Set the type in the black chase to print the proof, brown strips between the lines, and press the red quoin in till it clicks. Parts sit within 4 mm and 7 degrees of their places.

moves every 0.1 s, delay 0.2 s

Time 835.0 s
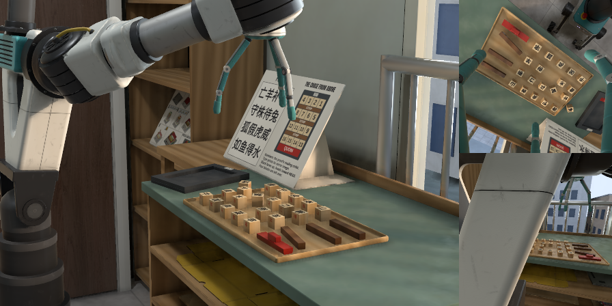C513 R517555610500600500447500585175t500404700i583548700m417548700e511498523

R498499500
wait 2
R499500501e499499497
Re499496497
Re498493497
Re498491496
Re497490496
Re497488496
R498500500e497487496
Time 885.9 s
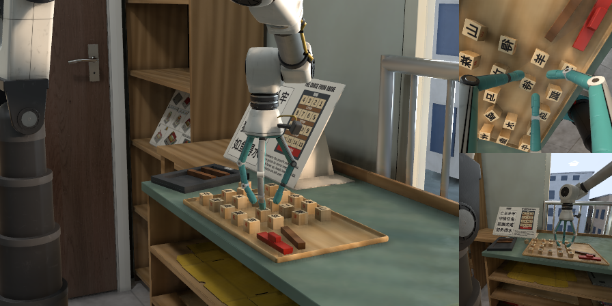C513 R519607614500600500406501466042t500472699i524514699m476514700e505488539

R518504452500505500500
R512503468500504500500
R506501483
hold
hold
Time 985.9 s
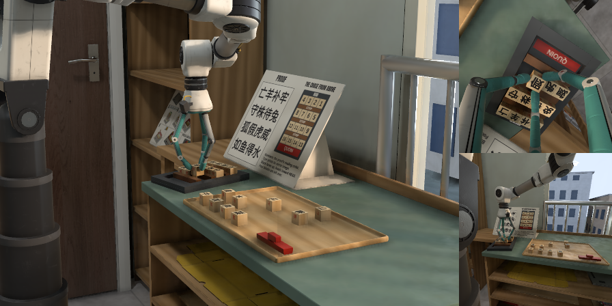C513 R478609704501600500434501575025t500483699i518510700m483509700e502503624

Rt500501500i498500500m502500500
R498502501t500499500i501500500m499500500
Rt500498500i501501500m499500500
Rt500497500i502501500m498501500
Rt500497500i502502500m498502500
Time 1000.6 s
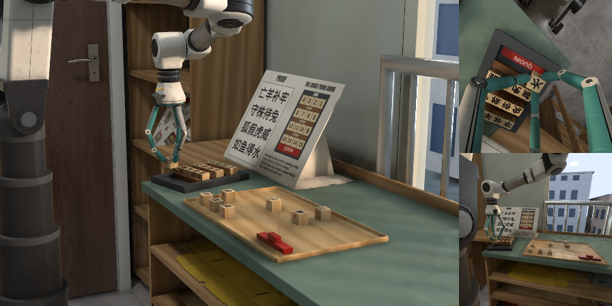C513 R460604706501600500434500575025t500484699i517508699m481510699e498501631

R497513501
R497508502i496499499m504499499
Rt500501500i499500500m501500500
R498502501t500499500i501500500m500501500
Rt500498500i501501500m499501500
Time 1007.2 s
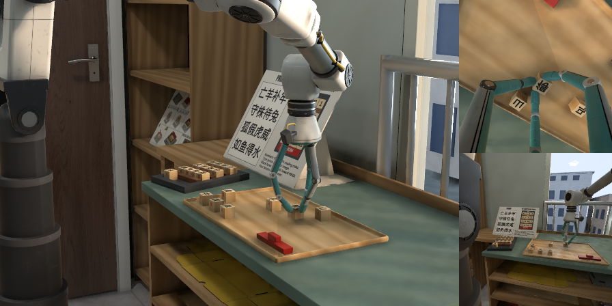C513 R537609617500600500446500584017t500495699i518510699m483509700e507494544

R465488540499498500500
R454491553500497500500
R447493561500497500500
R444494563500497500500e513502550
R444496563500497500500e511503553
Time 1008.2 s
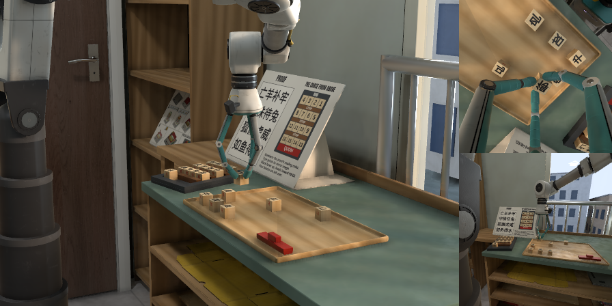C513 R505600654501600500441501580017t500495699i518510700m483509700e514491573

R444501563501497500500
R445501562501497500500
R447503559501496499500e481510566
R450503555e478509562
R458505545501497499500e479508551
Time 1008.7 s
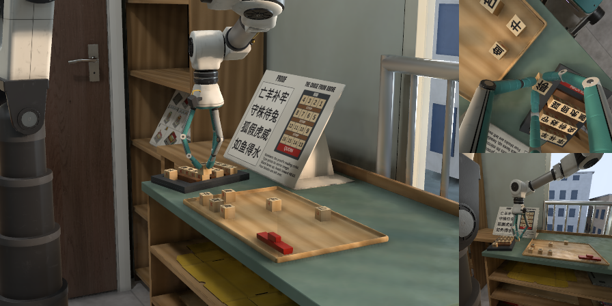C513 R483601680501600501437500578017t500495699i518510700m483509700e511496602

R468505535
R481503521
hold
hold
Ri494499498m506499498
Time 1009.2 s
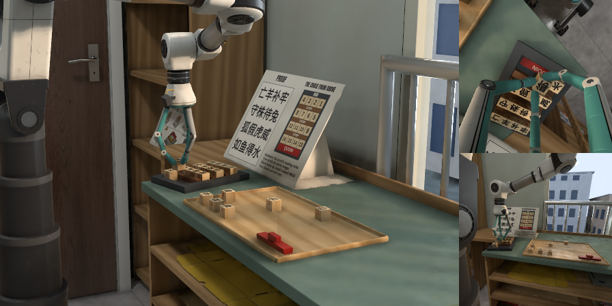C513 R467603698502600501434500575017t500495699i518510700m483509700e503499623

hold
hold
R499510499502499501500
R499519499504499503500
R499524499
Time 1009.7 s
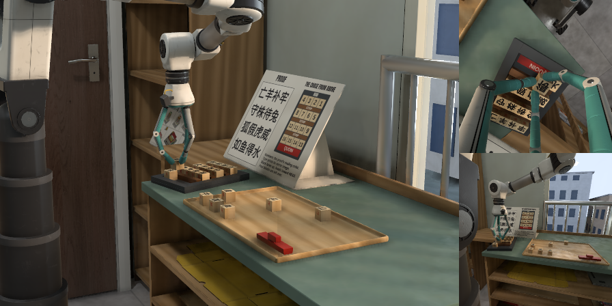C513 R466603699502600502434500575017t500496699i518510699m483509700e503499623

R499521500i495498499
R497514502
R496508503t500501500i496498499m504499499
R497503502i498500500m501500500
R498501501t500499500i500501500m499500500
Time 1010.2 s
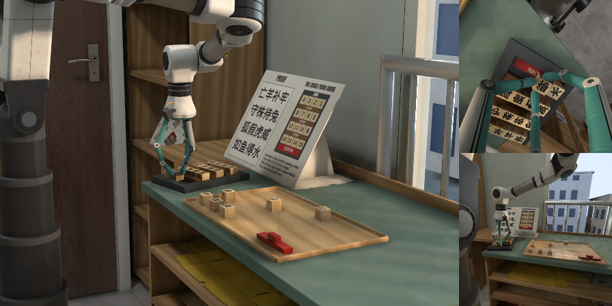C513 R466611699499600505434495575017t500496699i518510699m483509699e503504621

Rt500499500i501501500m499501500
Rt500498500i502501500m498501500
R499500501t500497500i502502500m498502500
Rt500492500i505503500m496503500
Rt500486500m496503500
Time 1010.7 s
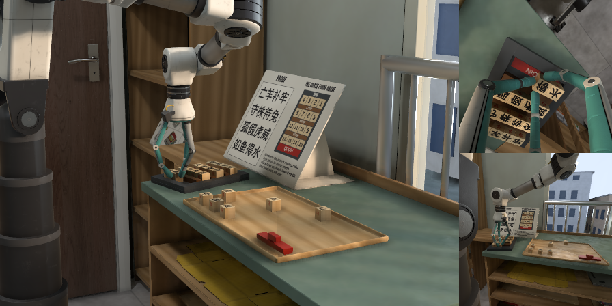C513 R466612699499600505434495575021t500494699i520511700m481510700e503505622

Rt500488500i502501500m498501500
Rt500492500i499499500m501500500
Ri497498500m503498500
R499493500t500497501i498499500m502499500
R499482500t500498500i498499500
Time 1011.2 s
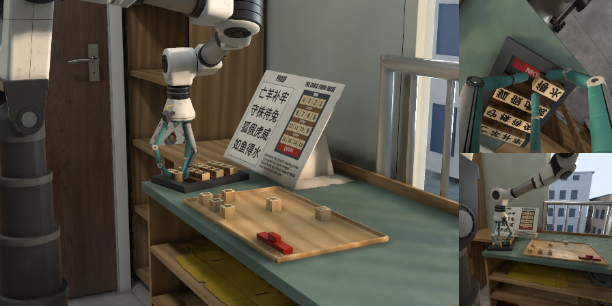C513 R466612699499600505434495575036t500479699i523513700m478513700e502505622

R503475494500501500500t500495500i502501500m497502500
R512477484499504500500
R524484468498507500500
R537489454498510500500
R544493444498512500500e521487442
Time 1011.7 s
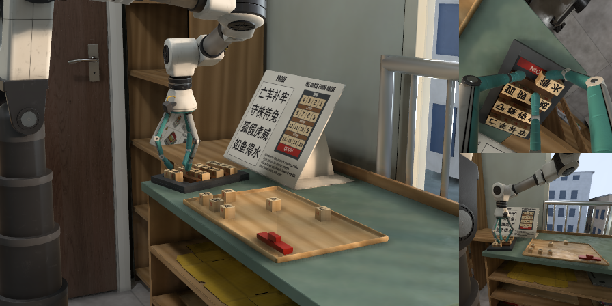C513 R468606696499600505435496576041t500473699i523513700m477513700e505502619

R548497439497513500500e518488439
R547500440497513500500
R546502443497513500500
R539506450497511500500
R532508460498509499500
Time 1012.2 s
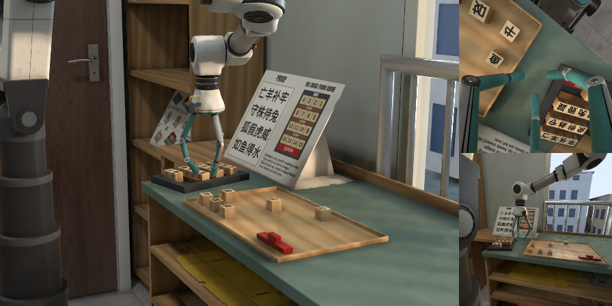C513 R487604673500600502449498586041t500473699i523513700m476514700e512497596

R521507473498506499500
R511504486
hold
hold
hold
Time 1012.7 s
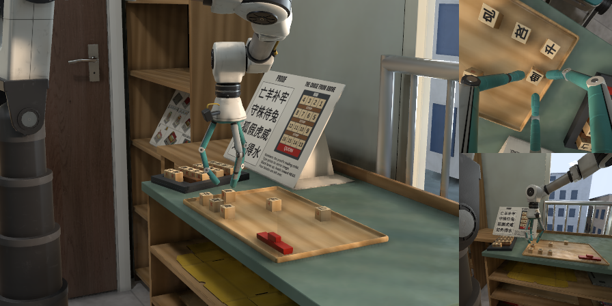C513 R498607659500600500459500591041t500473699i523513700m476514700e514496581

R499508500500501500500
R499515500t500502500i497498500m503498500
R498518500t500505500i495497500m505497500
R498514500
R498508500t500505500i495497500m505497500
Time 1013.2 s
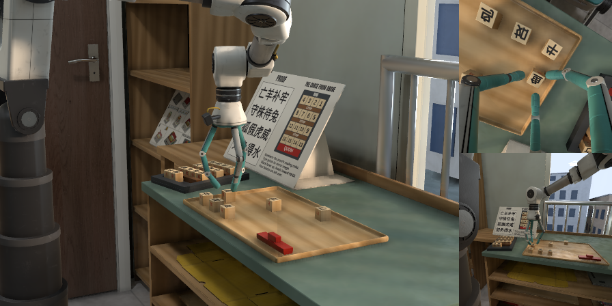C513 R498610659500600500460500591039t500474699i522513700m478513700e514498581

R499503500t500505500i495497500m505497500
Rt500505500m501500500
Rt500505500i500500499
Rt500501500i496499499m505498499
Rt500502499i493497498m509495497
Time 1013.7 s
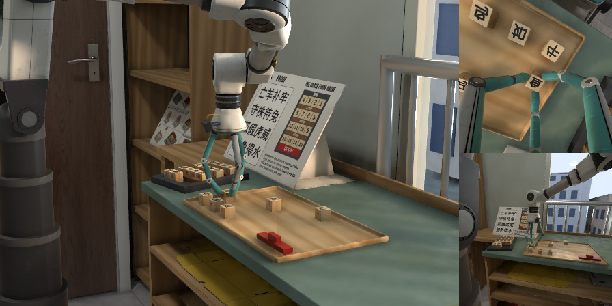C513 R498613659500600500460500591027t500482700i518509700m481510700e513500582

Ri492497498m509495497
Rt500503499i493497498m507497498
R499495500e501495498
R499489500
R499480501
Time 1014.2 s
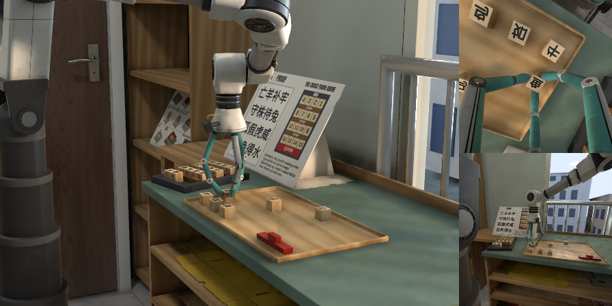C513 R498613659500600500460500591025t500483699i517508700m482509700e513500582

R499472500
R494470506500499500500
R486475516500496500500
R474483530500493500500
R464488544500490500500e496499547
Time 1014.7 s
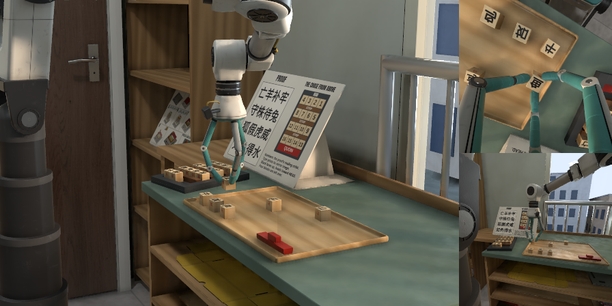C513 R498604660500600500459500591025t500483699i517508700m482509700e514495580

R457492552499488500500e493501557
R453495556500487499500e489502562
R452499556500487499500
R454501553501488499500
R460504546501489500500
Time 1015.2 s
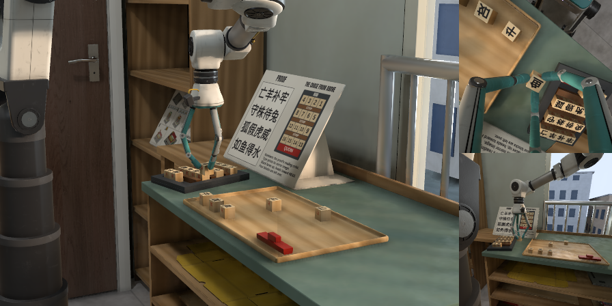C513 R483600679500600500446501584025t500483699i517508700m482509700e512495599

R468506537501491500500
R478507525
hold
R494501505
hold
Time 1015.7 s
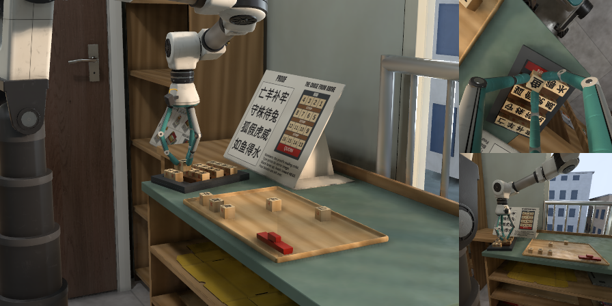C513 R469603695501600500435501576025t500483699i517508700m482509700e505499619

R498499500500499500500
hold
hold
Rt500502499i493498498m507499498
R499501500
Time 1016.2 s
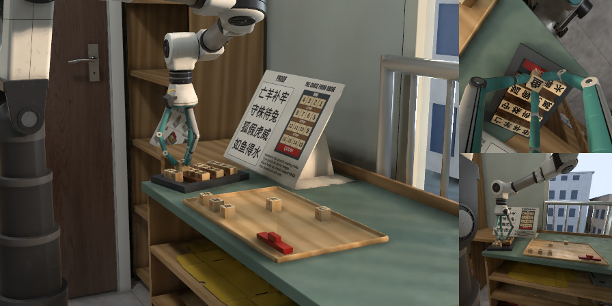C513 R468603696501600500434500575025t500483699i517508700m482509700e504499621

R499509501500500501500
R500519501500499502500
R499523500
R499520500
R497513502
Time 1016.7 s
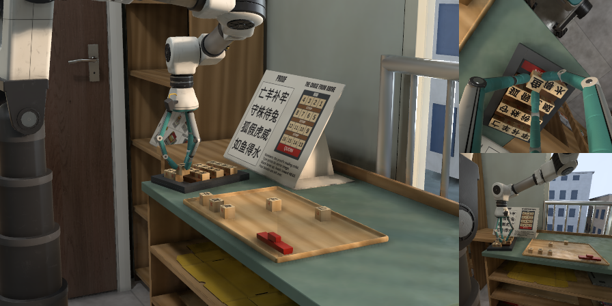C513 R468607696499600500434499575025t500483699i517509700m482510700e504501621

R496507503t500501500i494499499m505498499
R497504503500500500500i498500500m502499500
Rt500499500i501500500m499500500
R499501500t500499500i501501500m499501500
Rt500498500i502501500m498502500
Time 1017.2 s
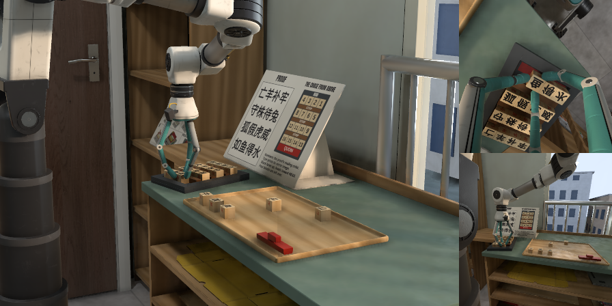C513 R468612697499600500434499575026t500483699i518509700m482509700e503505622

Rt500497500i502502500m498502500
Rt500497500i503502500m497502500
Rm497502500
Rm497502500
Rm498502500
hold
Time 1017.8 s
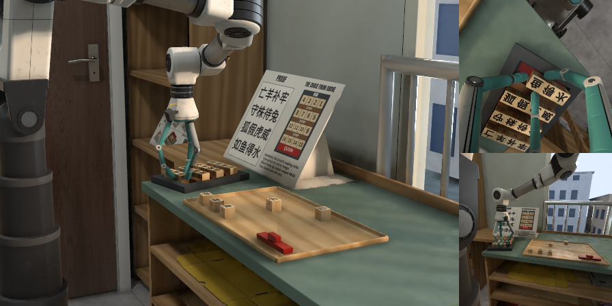C513 R468612696498600500434499575034t500479699i522511700m478512700e503505622

R499493500
R499482500
R502475494500501500500t500495500i502502500m498501500
R507477482500502500500
R513484465500504500500m499501500e517485466
R520490448500505500500t500498501e521485450
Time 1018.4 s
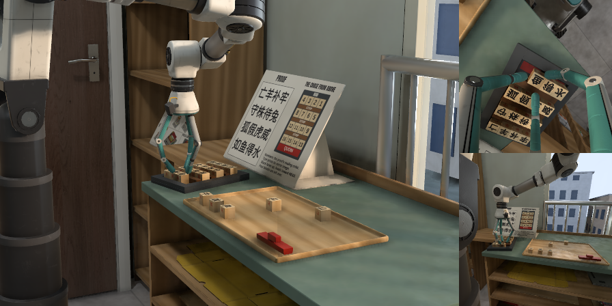C513 R468607696499600500434499575039t500476699i523512700m476513700e504503621

R525493437500507500500e521485440
R527496432499507500500
R527498430499507499500
R527500430499507499500
R526502432499507499500
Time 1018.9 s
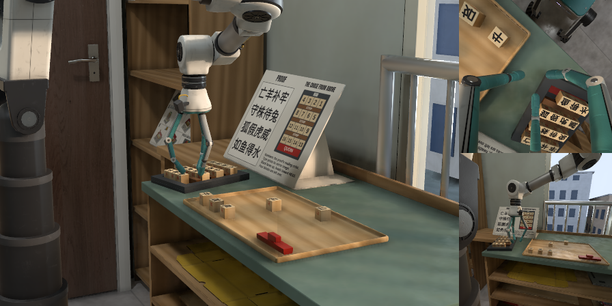C513 R478603673499600501441499580042t500473700i524513700m476514700e512496600

R525504435499507499500e501494432
R521505444499506500500e498493442
R517506455499505500500e496496454
R511506470499504500500
R505504484
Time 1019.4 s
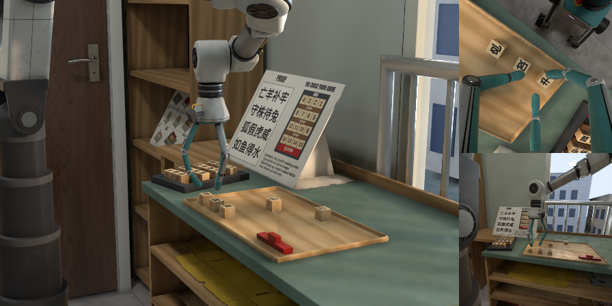C513 R489605646500600500448499586042t500473700i524513700m476514700e514494572

hold
hold
R499499500
hold
R499500500
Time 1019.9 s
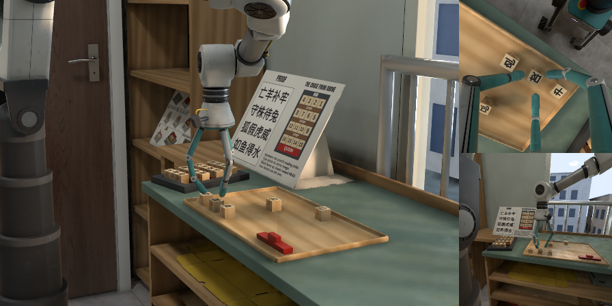C513 R491607640500600500451500587042t500473700i524513700m476514700e513493564

R499508500
R499516500t500504500i496498500m503498500
R499518500t500506500i494497500m505497500
R499514500t500506500
Rt500506500i494497500m505497500
Rt500506500i494497500m505497500
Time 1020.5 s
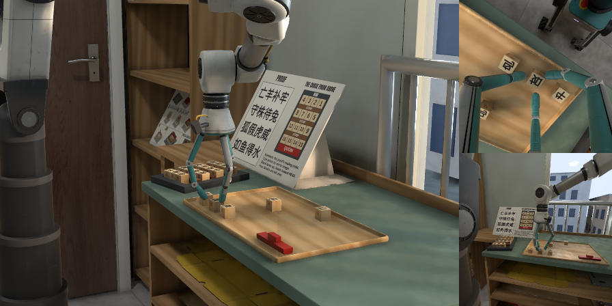C513 R491611640500600499451500587036t500476700i521512700m478513700e513496565

R499500501t500506500i494497500m501500500
Rt500502500i499500499
Rt500504498i493497497m507497498
Rm509495497
hold
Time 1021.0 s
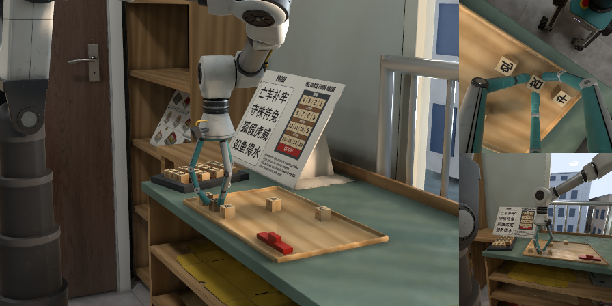C513 R491613640500600500451500587026t500483700i517509701m480511700e513497566

Rm506497498
R499495500i493498498m506499499
R499489500t500501500
R499480500
R498472500m507499498
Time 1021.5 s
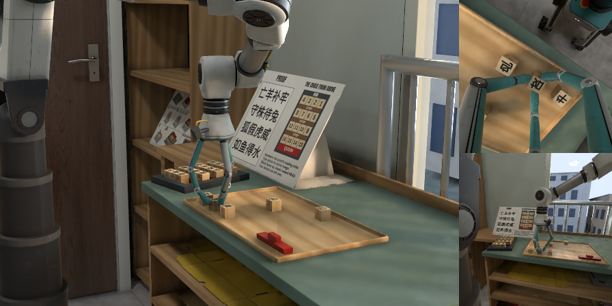C513 R491613640500600500451500587023t500485699i517508700m481509700e513497566

R496471507
R492476517500498500500m507500498e503487512
R487483533500496500500
R481489547500494500500i493499498
R478492557500493499500
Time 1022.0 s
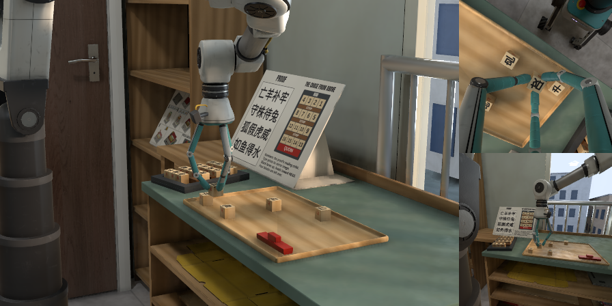C513 R491603642500600500451500587024t500485699i517508700m482510700e513492565

R475495561500493499500
R475496562501493499500i492499498e496506560
R475498563501492500500e492507561
R476501561502492500500e489507558
R476503558501493500500
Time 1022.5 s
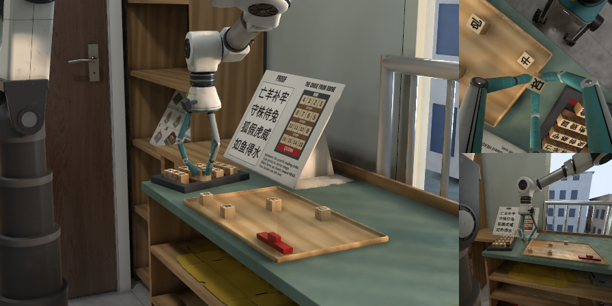C513 R483600664501600500443501582024t500485699i516509700m482510700e514493589

R479505550501494500500
R483506541501495499500
R488505528
R493503515501498500500
R497501506501499500500
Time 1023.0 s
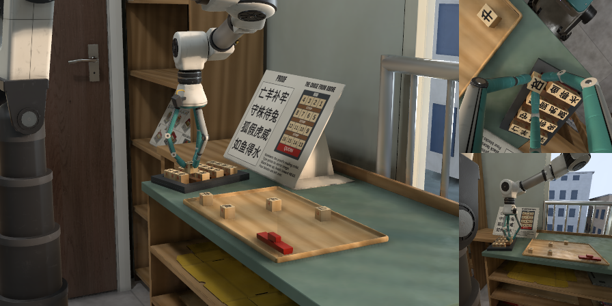C513 R474602687500600500435500576024t500485699i516509700m481510700e508497611

hold
R499499500
hold
hold
R499501499501503501500
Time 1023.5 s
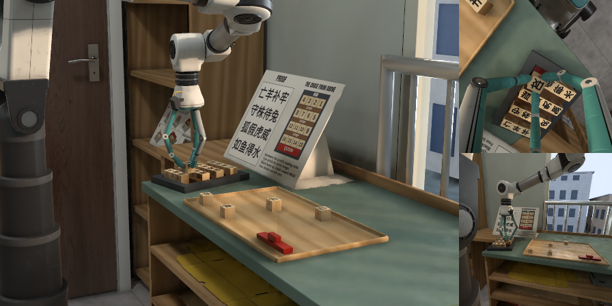C513 R472603690501600501434499575024t500485699i516509700m481510700e507498614

R500504499501505501500
R500508499
R499511500
R498512501
R496512502
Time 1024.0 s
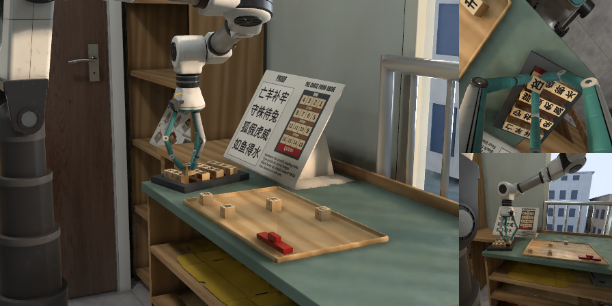C513 R473605690500600502437498577024t500485699i516509700m481510700e507499613

R497510502
R498509502
R498509501
R498508500i495499499m505499499
R498506500i498500500m502500500
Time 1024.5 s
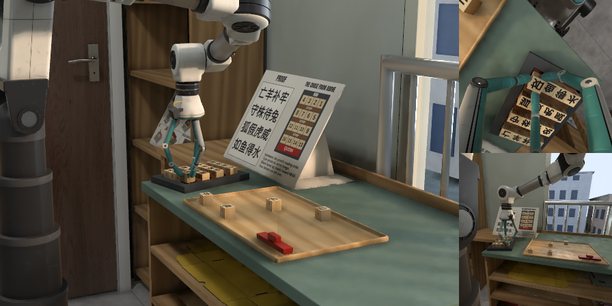C513 R472610691500600502437498578024t500485699i516509700m481510700e506502614

R499503500t500499500i501500500m499500500
Rt500498500i501501500m499501500
Rt500497500i502501500m498501500
Rt500497500i502502500m498502500
Rt500496500i503502500m497502500
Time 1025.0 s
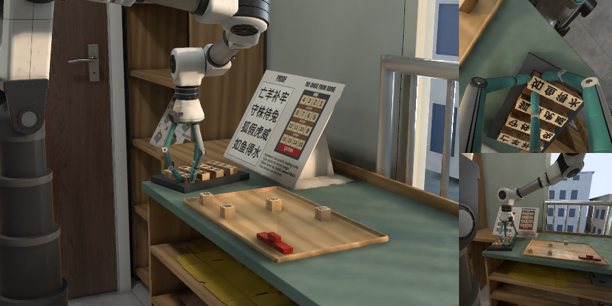C513 R472612691500600502437498578027t500484699i518509700m480511700e506504615

Rt500495500m499501499
Rm501500499
Rm502499500
Rt500499500i500500499
R499493500
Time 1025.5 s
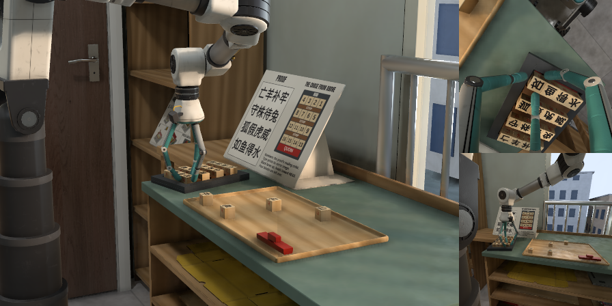C513 R472612691500600502437498578035t500477699i521512700m479512699e506504615

R499482500
R502476494500498500500t500494500i504503500m496503500
R507479481500493500500
R516486463500487500500
R524491446499481500500e517485447
R530493434499476500500e517483434
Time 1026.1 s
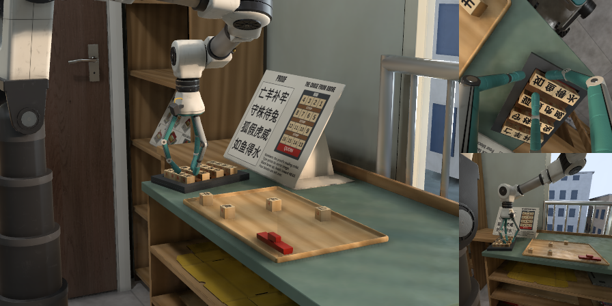C513 R473606689500600502435498576042t500472699i524514699m477514700e508500612

R532494428499474500500e514482427
R532496426499473500500e509485424
R532497427499473500500e503487425
R532497427499473500500e498487422
R533497427499473500500e492489423
